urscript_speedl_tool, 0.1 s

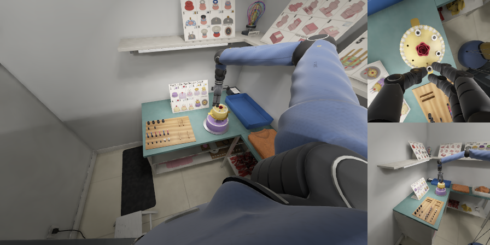R 264 642 810, 4 99 -10, -22 -9 -97, 3, tips 0 -13 177, 15 15 179, -15 9 177. Base. Camera 912, 0 73 68, 100 0 0

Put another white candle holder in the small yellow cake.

speedl(in_tool([0.002, -0.009, 0.017, 0.00, 0.00, 0.00]), a=5)
rq_move(255)
set_thumb([0.000, 0.000, 0.000])
set_index([0.000, 0.000, 0.000])
set_middle([0.000, 0.000, 0.000])
set_base([0.000, 0.000, 0.00])
